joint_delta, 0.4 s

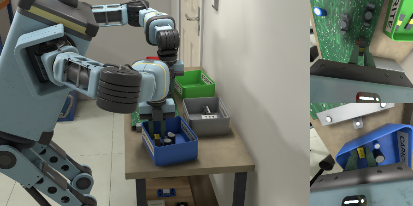R joints 130 68 -118 136 -99 75 -15, 355 -291 13, 0 0 -100, 99 -13 0, 24. L joints 120 4 -96 90 92 -84 -12, 452 -56 55, 0 0 -100, 99 -15 0, 15. Torso joints 396. Base. Camera 128 -1362 660, 18 88 -44, 98 -21 -2

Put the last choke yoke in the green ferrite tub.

R569495572515618577504500 L535538526494538468455485 T503 B500500500
